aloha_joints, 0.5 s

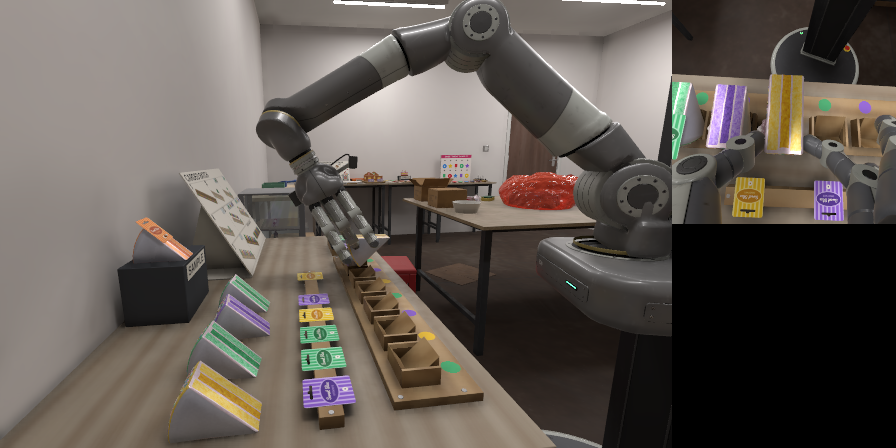R joints 6 37 10 81 -50 112 -138, 558 -33 901, -48 -16 -86, -31 95 0, 39, tips 0 -32 176, 30 106 171, 0 30 177, -30 105 171. Torso joints 619. Base. Camera 453 682 1071, 18 -96 -19, -98 -18 -1
[0.098, 0.654, 0.172, 1.410, -0.869, 1.960, -2.411, 0.25, 0.000, -0.032, 0.176, 0.030, 0.106, 0.171, 0.000, 0.030, 0.177, -0.030, 0.105, 0.171, 0.619, 0.000, 0.000, 0.000]

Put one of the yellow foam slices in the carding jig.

[0.103, 0.688, 0.177, 1.438, -0.835, 1.876, -2.355, 0.15, 0.000, -0.029, 0.175, 0.030, 0.106, 0.171, 0.000, 0.025, 0.176, -0.030, 0.105, 0.171, 0.619, 0.000, 0.000, 0.000]
